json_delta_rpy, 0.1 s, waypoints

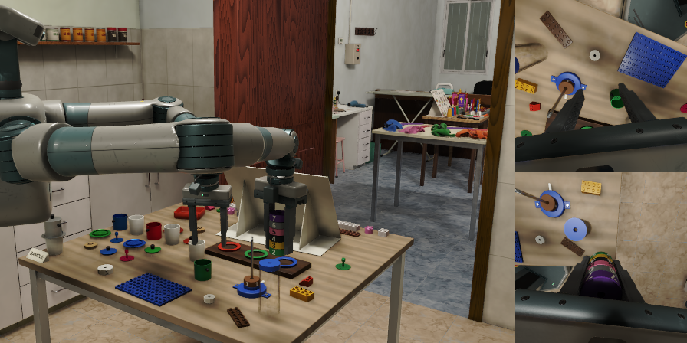R 639 -324 224, 0 0 -100, 43 -90 0, 47. L 541 -72 167, 7 12 -99, -86 51 0, 72. Base. Camera 81 -1469 710, 39 89 -23, 92 -40 1

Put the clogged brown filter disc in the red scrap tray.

{"right": {"position": {"x": -0.1, "y": 0.2, "z": 0.2}, "rotation": {"roll": -0.1, "pitch": -0.2, "yaw": 0.6}, "grip": 0.29}, "left": {"position": {"x": 14.7, "y": -22.4, "z": -20.5}, "rotation": {"roll": 2.7, "pitch": -1.9, "yaw": -12.3}}, "base": {"forward": 0.4, "left": 0.2, "turn_left": 0.0}}
